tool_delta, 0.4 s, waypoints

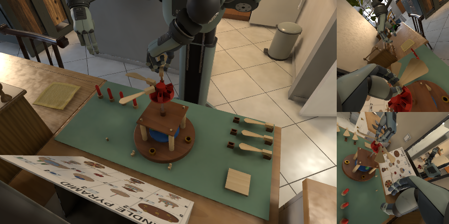R -248 344 589, 0 100 0, 24 0 -97, 31, tips 13 18 105, 20 61 105, 5 61 105, -9 34 56. L -28 347 475, 0 100 6, 100 1 -1, 8, tips 13 -29 104, 20 -49 106, 6 -50 105, -8 -36 48. Base. Camera 646, -2 75 66, 100 2 0

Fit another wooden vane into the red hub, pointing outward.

R499500500500501500500t499499500i500501500m500501500r500500500 L500502502501500505492t501489497i500506498m499504498r500501501 B500500500
